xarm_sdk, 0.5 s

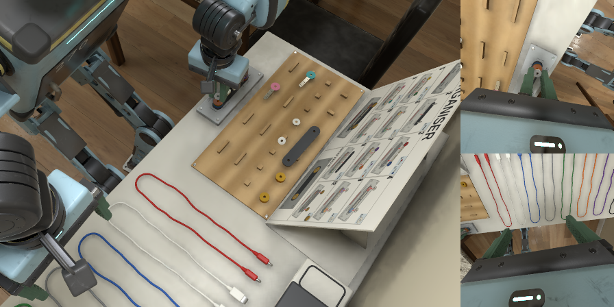R 425 -344 272, 0 1 -100, 0 -100 -1, 110. L 362 92 50, -1 -1 -100, -99 -11 1, 15. Base. Camera 660 -363 813, -23 40 -89, 84 53 2
right.set_servo_cartesian([425.2, -344.3, 271.6, -179.5, -0.1, 0.1])
right.set_gripper_position(850)
left.set_servo_cartesian([362.1, 91.7, 49.5, 179.6, -0.3, -83.7])
left.set_gripper_position(117)
base.move(0.0, 0.0, 0.0)

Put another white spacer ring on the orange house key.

right.set_servo_cartesian([425.3, -344.6, 271.5, -179.5, -0.1, 0.1])
left.set_servo_cartesian([362.5, 91.8, 34.0, 179.6, -0.2, -83.7])
left.set_gripper_position(72)
